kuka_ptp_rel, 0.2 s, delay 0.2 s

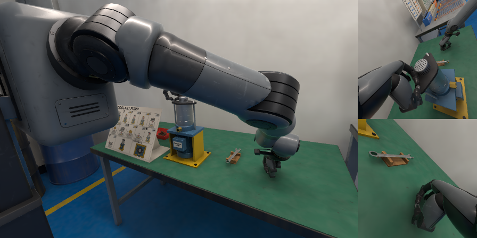R joints 40 58 -69 65 91 -21 -16, 627 -388 -1, 0 0 -100, 93 38 0, 1, tips 18 33 107, 25 57 108, 6 45 64, -14 43 56. L joints 102 69 -106 119 80 -32 33, 573 73 313, 0 1 -100, -71 71 0, 0, tips 16 -34 108, 25 -57 109, 6 -44 64, -13 -42 57. Torso joints 681. Base. Camera -94 -499 456, 74 61 -27, 62 -78 -8

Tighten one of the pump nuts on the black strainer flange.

R: PTP_REL {A1 0.05, A2 0.30, A3 -0.11, A4 0.43, A5 -0.26, A6 0.03, A7 0.45}
R: GRIP(0.2)
L: PTP_REL {A1 -0.96, A2 0.71, A3 -0.07, A4 2.73, A5 -13.21, A6 -2.73, A7 18.67}
L: GRIP(1.9)
L: SET_thumb({thumb_x 0.2, thumb_y 3.3, thumb_z 0.2})
L: SET_index({index_x 0.0, index_y -1.9, index_z 0.1})
SET_torso({t1 -1.3})
